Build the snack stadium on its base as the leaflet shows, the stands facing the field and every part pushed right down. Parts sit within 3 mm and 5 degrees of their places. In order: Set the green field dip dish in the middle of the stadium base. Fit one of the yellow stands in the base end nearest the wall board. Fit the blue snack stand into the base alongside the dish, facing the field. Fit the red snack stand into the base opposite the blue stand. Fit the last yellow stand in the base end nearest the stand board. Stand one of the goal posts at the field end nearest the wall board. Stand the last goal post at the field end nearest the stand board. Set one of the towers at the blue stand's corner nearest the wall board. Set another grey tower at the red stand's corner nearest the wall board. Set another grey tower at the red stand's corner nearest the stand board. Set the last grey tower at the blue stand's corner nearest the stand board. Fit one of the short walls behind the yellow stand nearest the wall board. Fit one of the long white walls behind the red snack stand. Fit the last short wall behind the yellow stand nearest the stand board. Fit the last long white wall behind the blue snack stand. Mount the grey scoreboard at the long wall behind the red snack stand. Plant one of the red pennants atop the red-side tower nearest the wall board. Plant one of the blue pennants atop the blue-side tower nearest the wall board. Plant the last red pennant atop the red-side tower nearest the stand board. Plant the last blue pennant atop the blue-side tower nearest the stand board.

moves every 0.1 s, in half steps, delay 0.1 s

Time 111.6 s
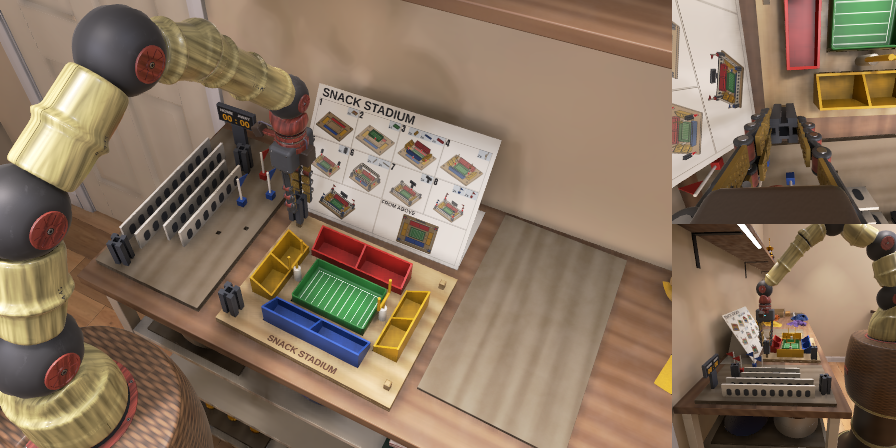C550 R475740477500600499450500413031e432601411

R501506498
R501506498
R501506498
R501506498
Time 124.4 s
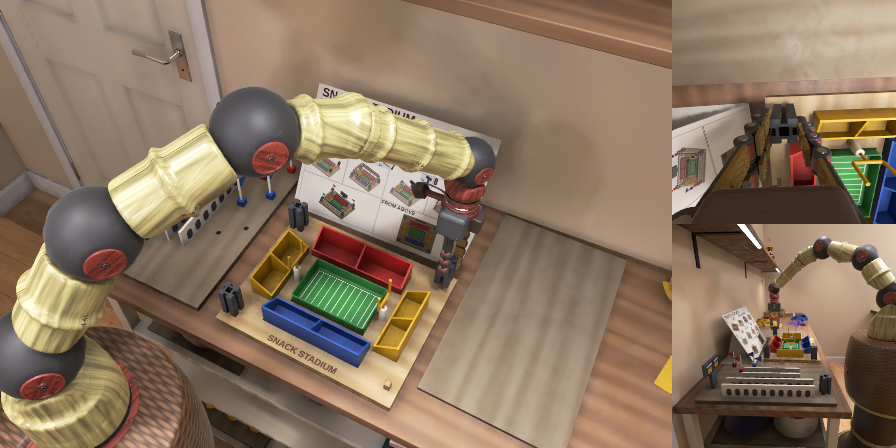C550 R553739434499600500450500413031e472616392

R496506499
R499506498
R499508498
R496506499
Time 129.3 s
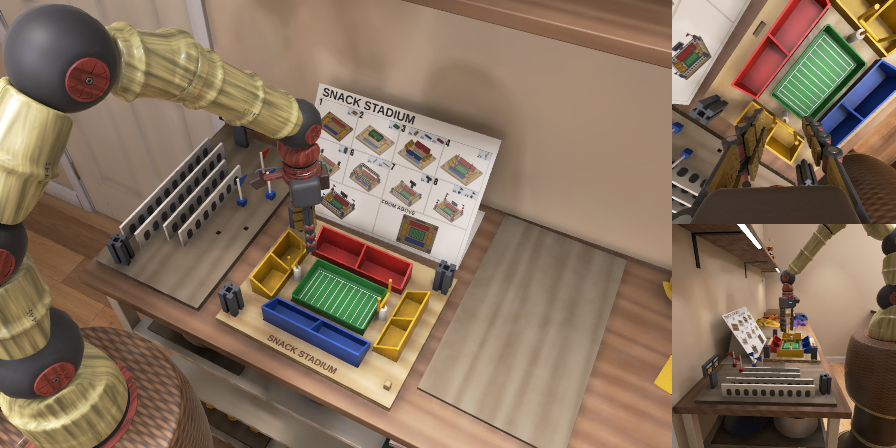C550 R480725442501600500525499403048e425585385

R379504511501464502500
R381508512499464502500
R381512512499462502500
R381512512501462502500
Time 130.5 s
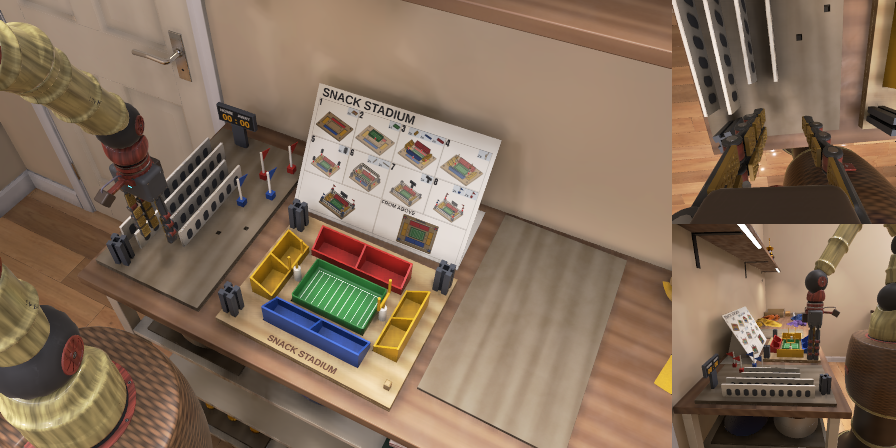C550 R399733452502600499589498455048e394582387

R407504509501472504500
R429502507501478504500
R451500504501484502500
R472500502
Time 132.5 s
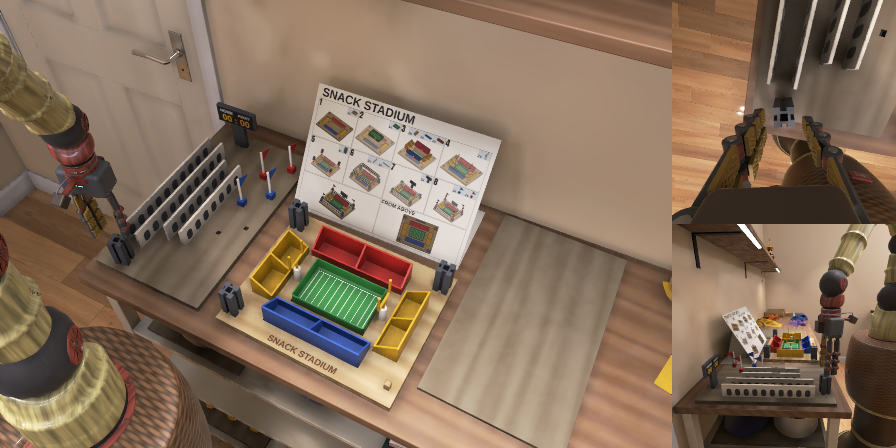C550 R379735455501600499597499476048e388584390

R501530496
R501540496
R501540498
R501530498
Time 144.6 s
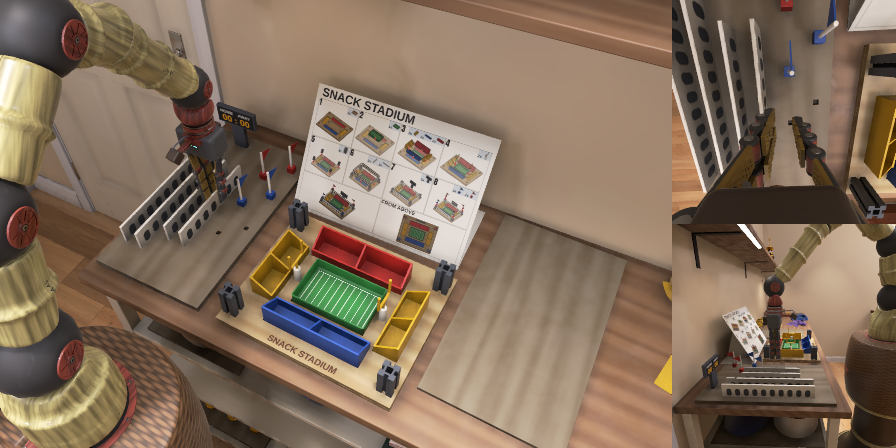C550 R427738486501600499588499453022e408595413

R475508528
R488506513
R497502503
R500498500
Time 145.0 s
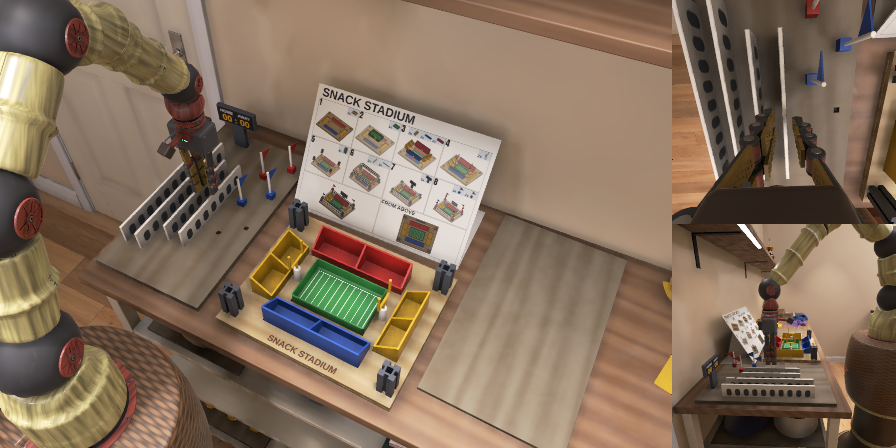C550 R424740490500600500588499453022e407597416

hold
hold
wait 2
R504496495
hold
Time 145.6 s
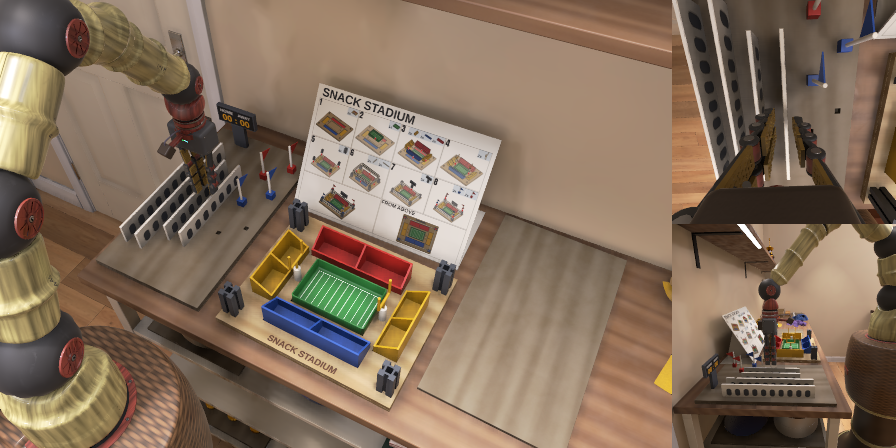C550 R424740490500600500588500453022e407597416

hold
hold
R501504496
R501512496500498500500
R501526496
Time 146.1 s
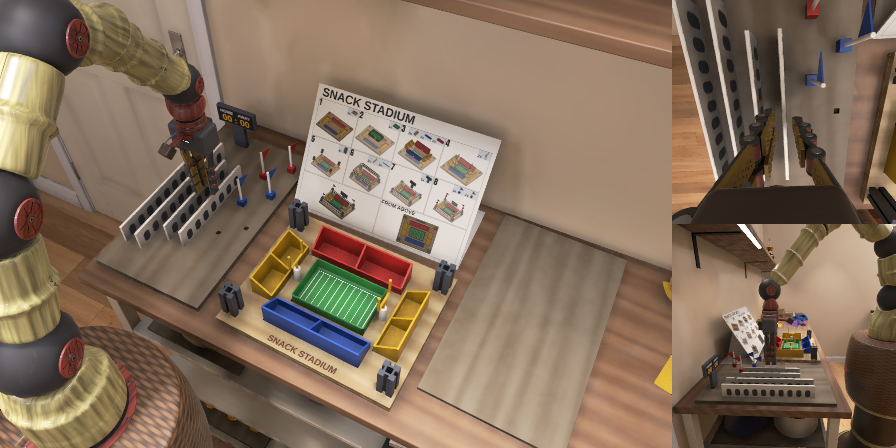C550 R424741490500600500588500453022e407598416

R501536498
R501532498
R501516498
R501504496
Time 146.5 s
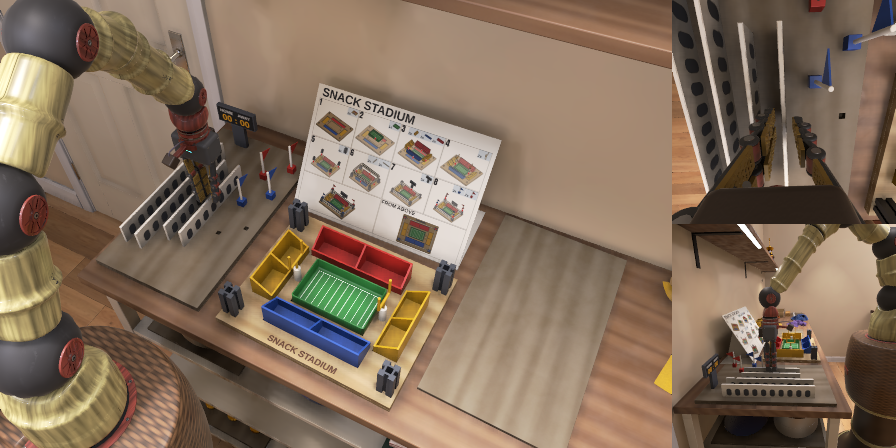C550 R424747490500600500589500454022e408601419

hold
hold
R501498496500500500478
R501498498
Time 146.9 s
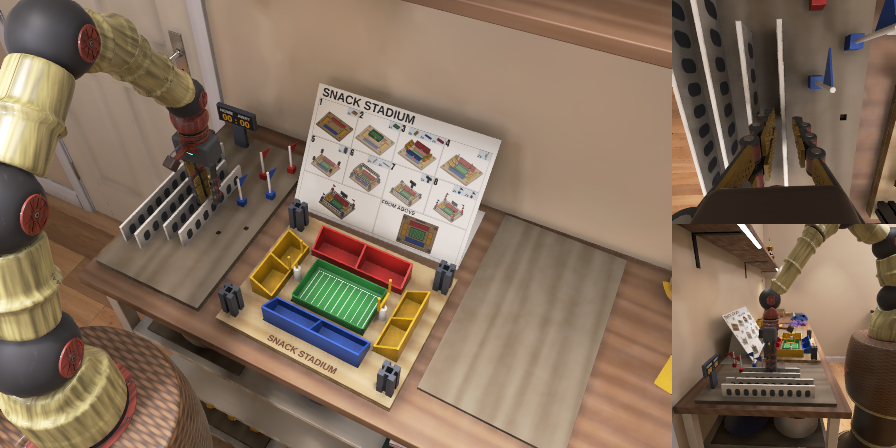C550 R424748490500600500589500454022e408601420

hold
hold
hold
hold
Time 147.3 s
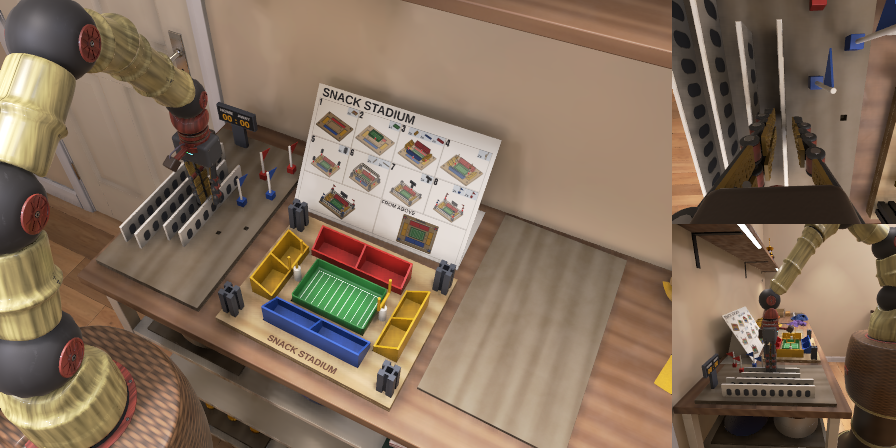C550 R424749490500600500589500454016e408602420

hold
hold
hold
hold
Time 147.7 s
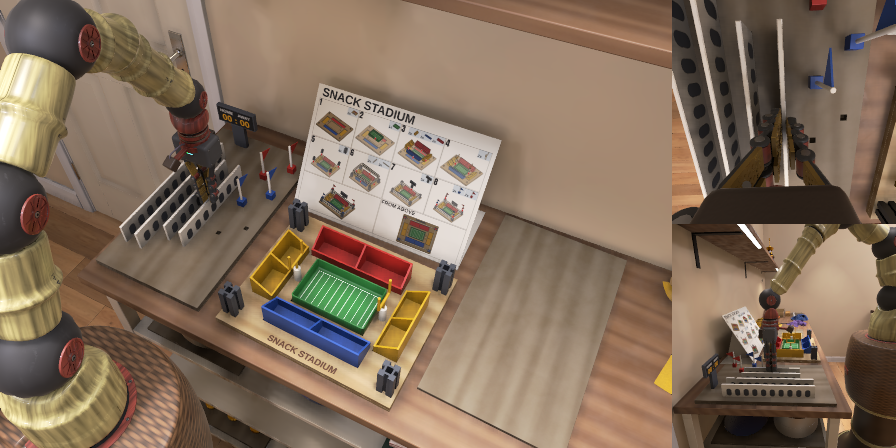C550 R424749490500600500589500454005e408602420

hold
hold
R501472496
R501446496
R502420494
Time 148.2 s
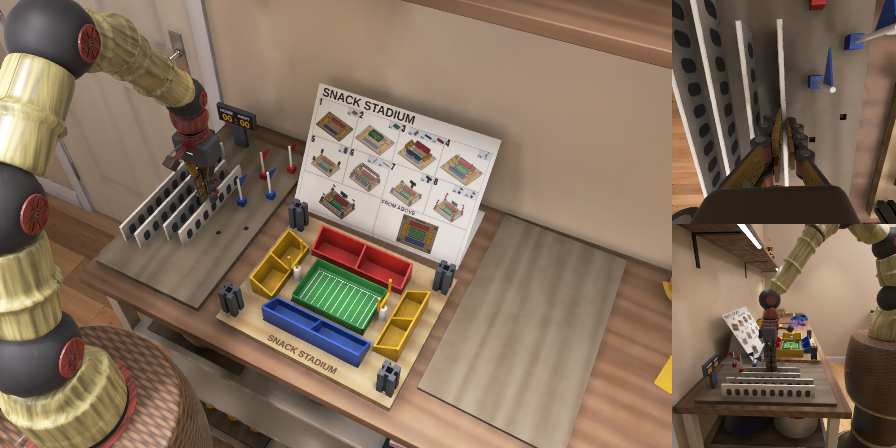C550 R424745490500600500589500454005e408599417

R505406489
R516400482
R528404469498502501500
R544418453
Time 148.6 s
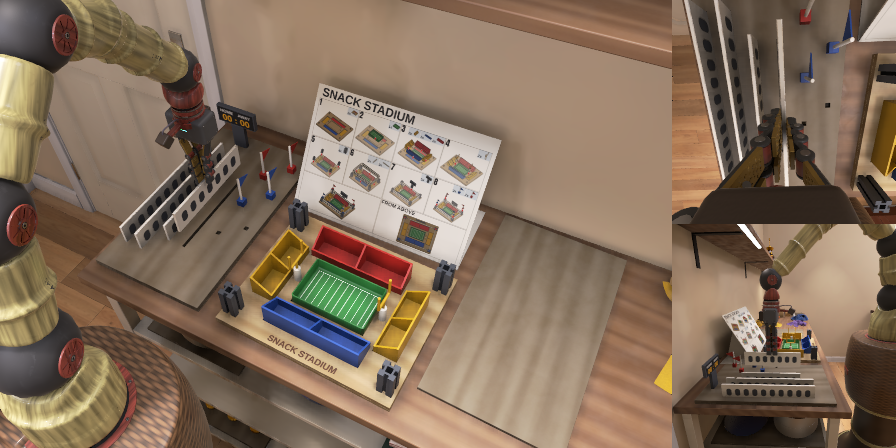C550 R426726487500600500589500454005e407589405

R557436436496502501500
R567458426496502501500
R573476420496502501500
R574494416496502501500
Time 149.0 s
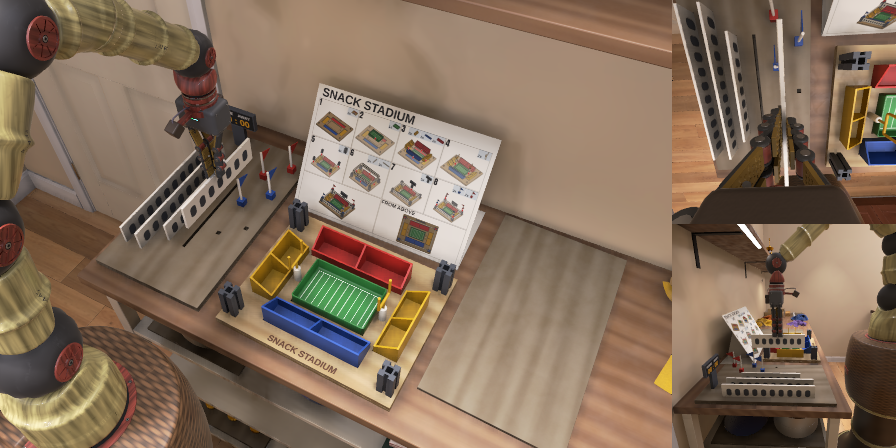C550 R438715474499600499588500452005e410583393

R575508418
R570518423496502499500
R562526429496502501500
R548528446
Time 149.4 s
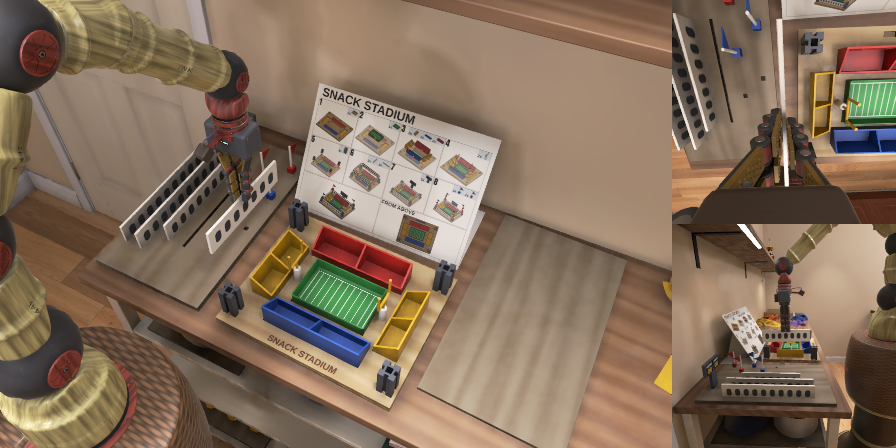C550 R452716459498600498587501451005e413582388

R535528461
R522522475
R510516486
hold
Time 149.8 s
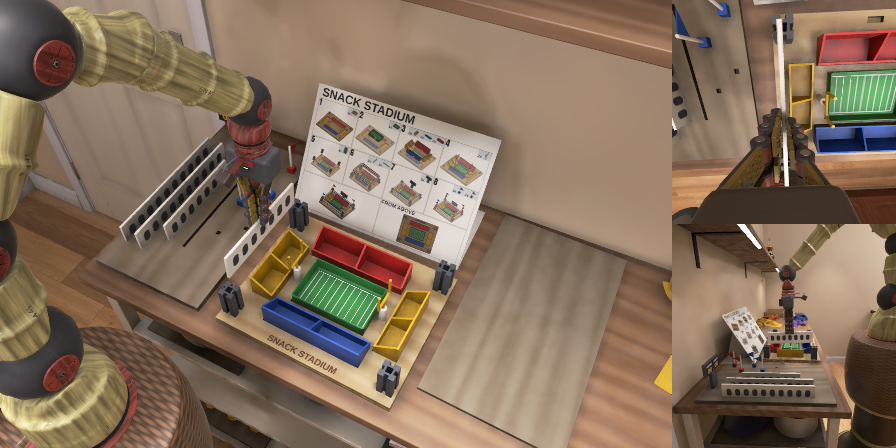C550 R460723450497600496587500451005e417583388

R499500498
hold
hold
hold
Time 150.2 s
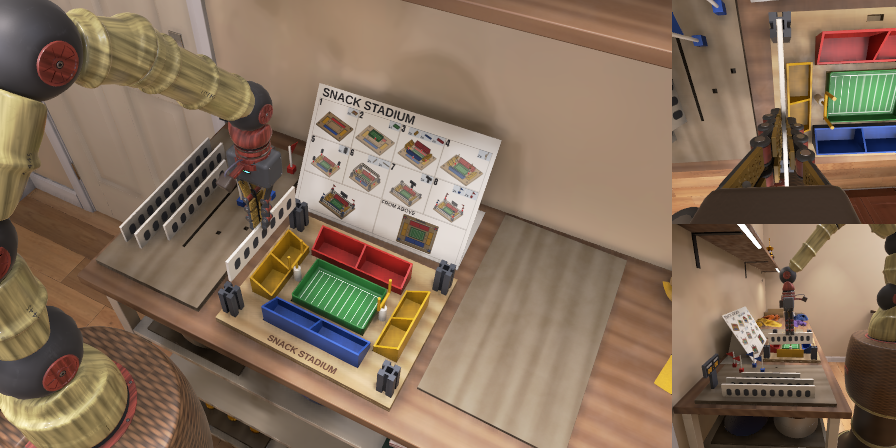C550 R460724450498600496587500451005e417584388

R501498498
R501500498
R501504498
R501506498
R501508496
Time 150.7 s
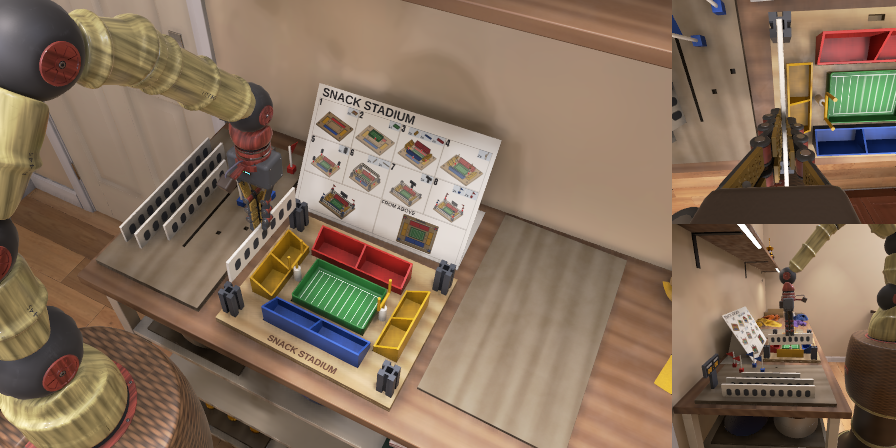C550 R460725450498600496587500451005e418584389

R501506496
R501504498
R501504502
R500504500
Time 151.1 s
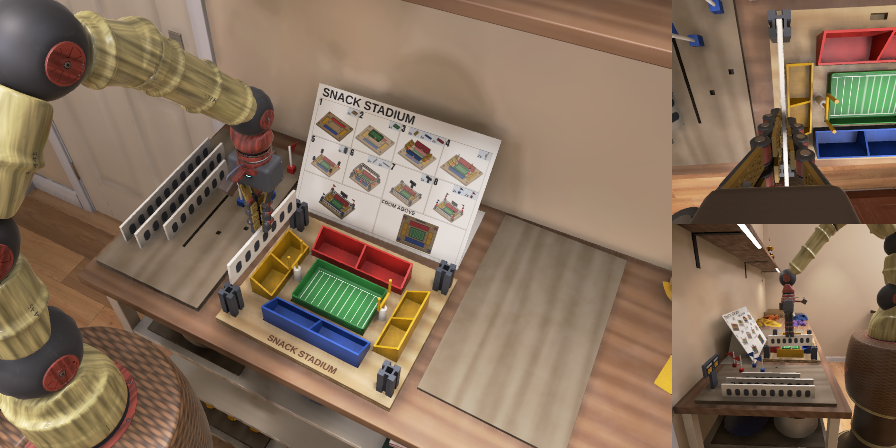C550 R460727450498600496587500451005e419585390

R499504496503500497500
R500504494506500495500
R498504493507500498500
R498506493
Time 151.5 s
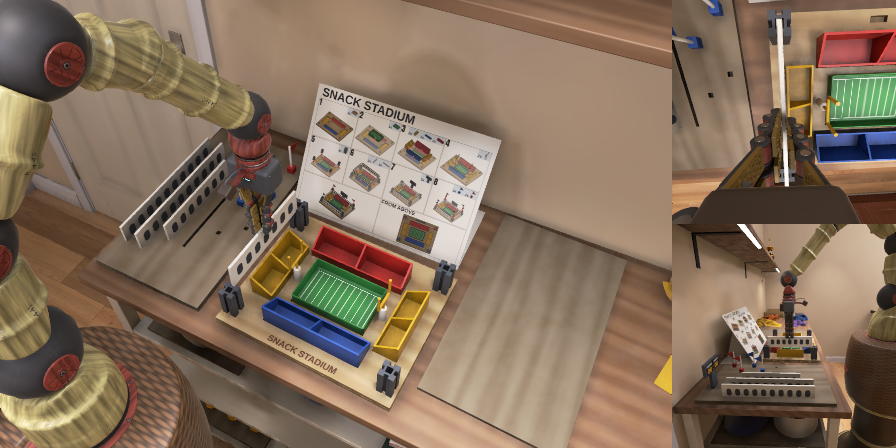C550 R460729450500600499587500451005e418585389

R499504496
hold
R501498498
hold
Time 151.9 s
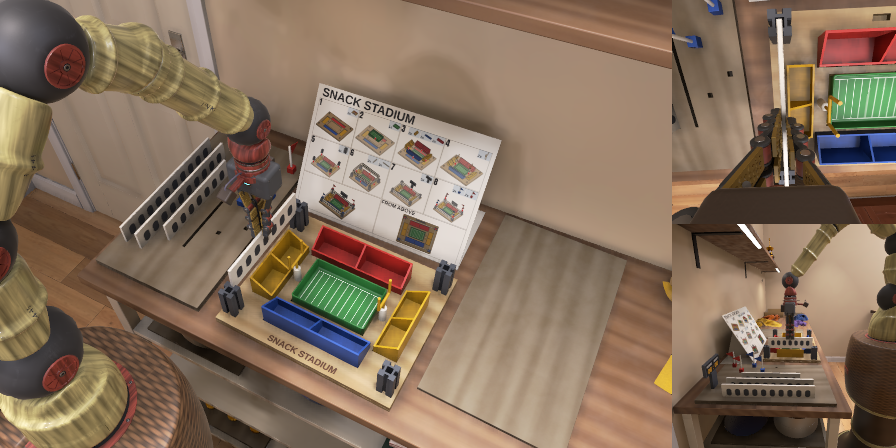C550 R460730450499600500587500451005e418585389

hold
R501502498
R501512498
R501526498
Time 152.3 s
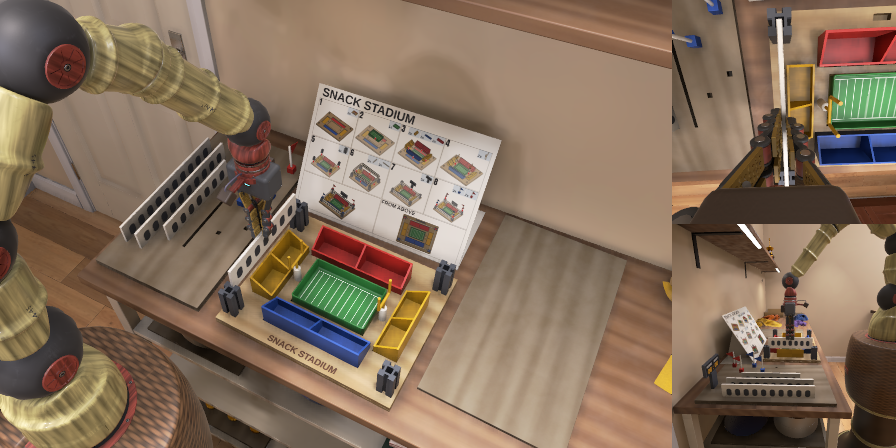C550 R460731449499600500587500451005e419585389

R499534498
R499538498
R499536496501500498500
R499532496
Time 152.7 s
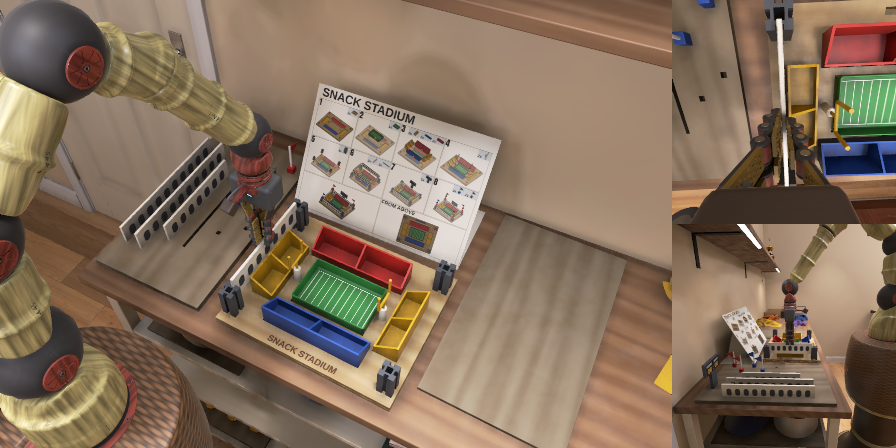C550 R460739450499600499587500451005e421589393

R501522498
R501514498
R499508496
R499504496
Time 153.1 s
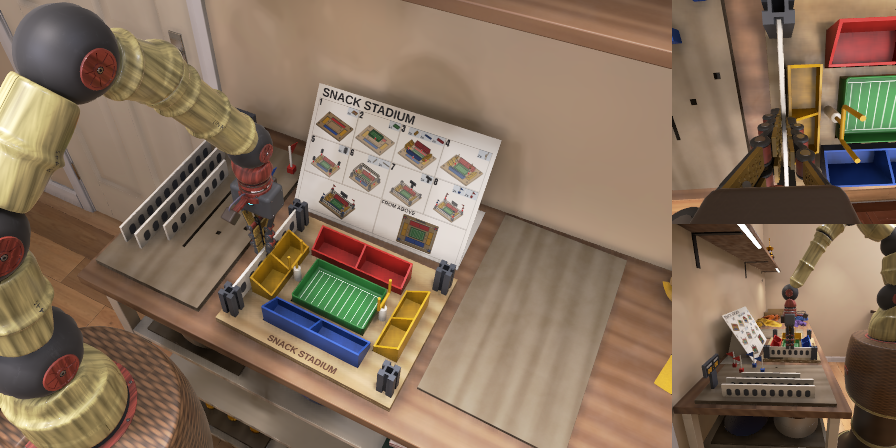C550 R459744449500600499587500451005e423591396

R501502498
hold
hold
hold
R501498498
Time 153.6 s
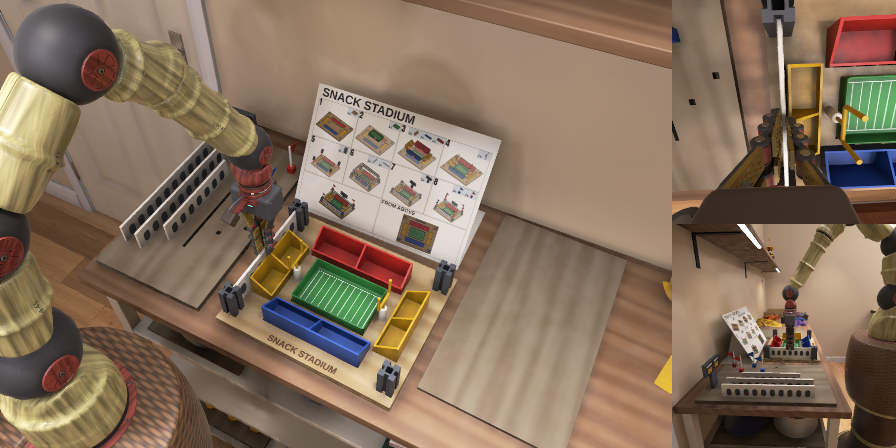C550 R459744449500600500587500451005e423592397

hold
hold
hold
R501498498500500500510
R501498498500500500509
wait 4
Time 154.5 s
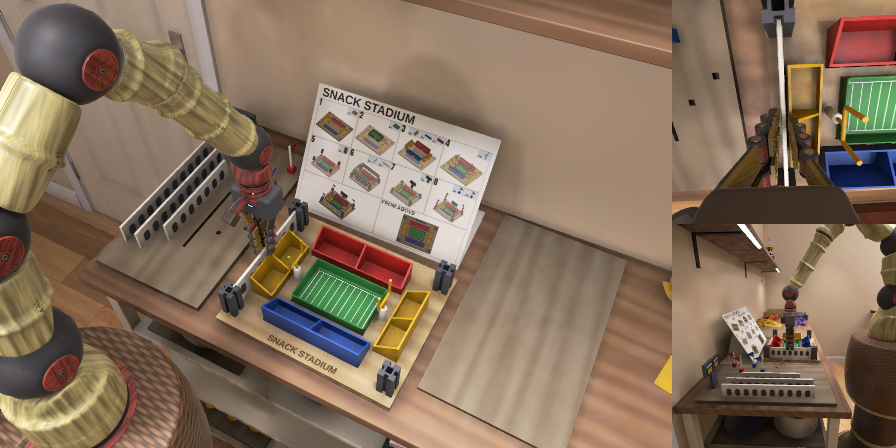C550 R460745450500600500587500451014e423592397

R499490496
R499478496
R501466498
R498464501
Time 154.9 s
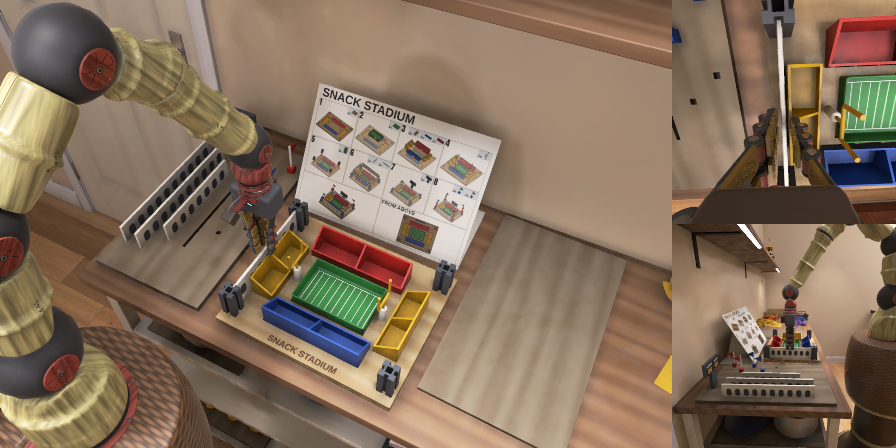C550 R460742449500600500587500451015e422590394

R489470507500500500507
R478476518
R461484532
R443490549
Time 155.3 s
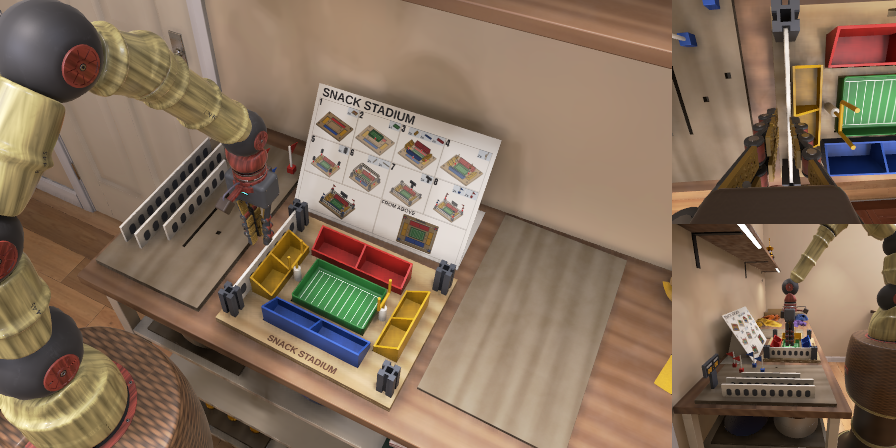C550 R456736453501600500587499451017e418588394

R427496561499498502500
R417498573
R411500579
R406504580502498501500
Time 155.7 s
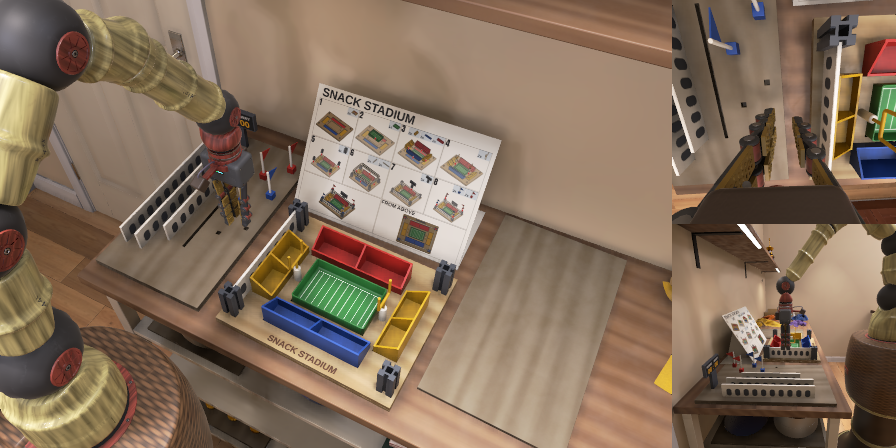C550 R440736467501600499587499451022e412590403

R407506578
R409506579
R411506577503498503500
R418506571
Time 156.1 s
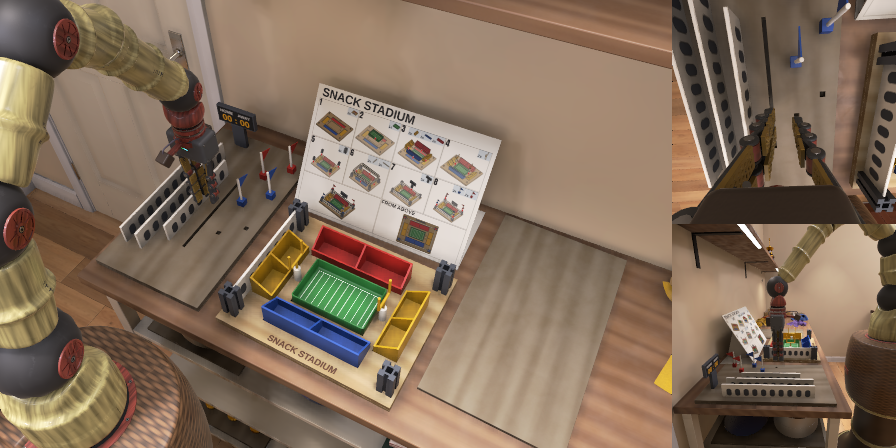C550 R423738483501600499588498452022e406594411

R431504560501498502500
R449502545
R466502529
R481500513
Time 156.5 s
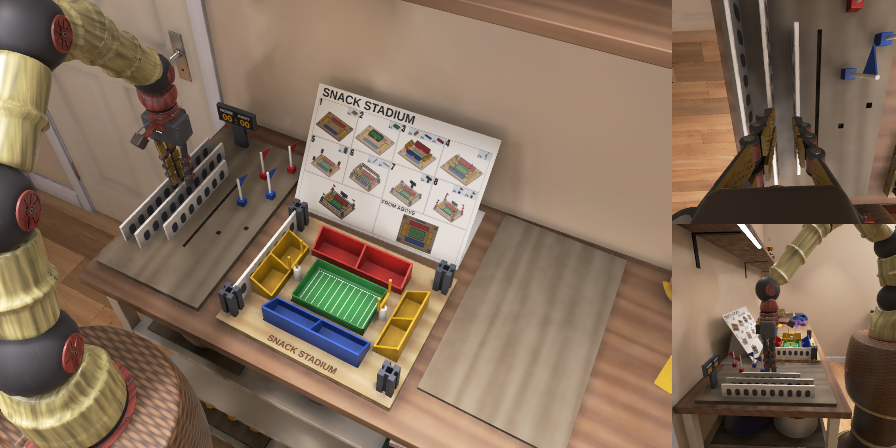C550 R407740498501600499588499453022e399600421

R493498504
hold
hold
R500504500
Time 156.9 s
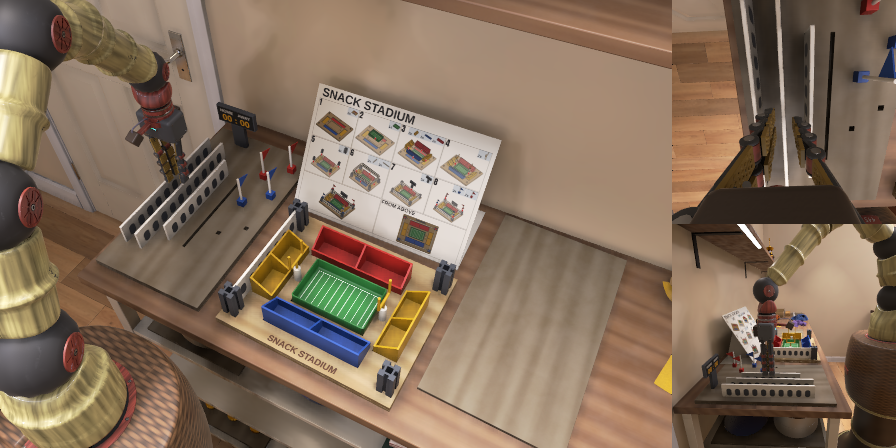C550 R405740500500600499588499453022e399600421

R500512500
R501526498
R501536498
R501532496
